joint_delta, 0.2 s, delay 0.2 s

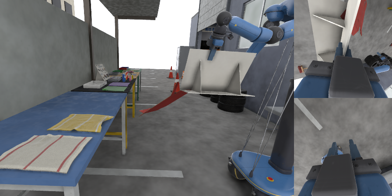R joints 45 20 89 0 -97 -17, 444 -584 1027, 14 -15 -98, -47 -88 6, 40. L joints 6 62 47 24 -107 3, 740 195 1231, 6 -39 -92, 0 -92 40, 7. Torso joints 841. Base. Camera 1159 1199 1232, -3 -97 -26, -100 2 3

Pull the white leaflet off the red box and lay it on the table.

R500498503500499500500 L452501518269483481493 B500500500
